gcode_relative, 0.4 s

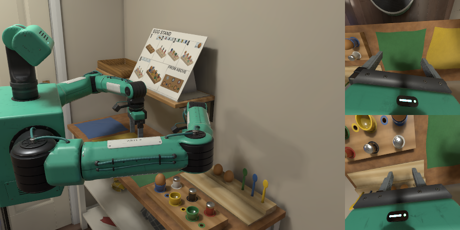R 637 -14 139, -2 0 -100, -22 98 0, 54. L 460 200 178, 0 0 -100, 0 100 0, 110. Base. Camera 116 -977 741, 38 86 -35, 92 -39 3

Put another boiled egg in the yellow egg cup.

T1 G91 G1 X78.5 Y8.1 Z-6.6
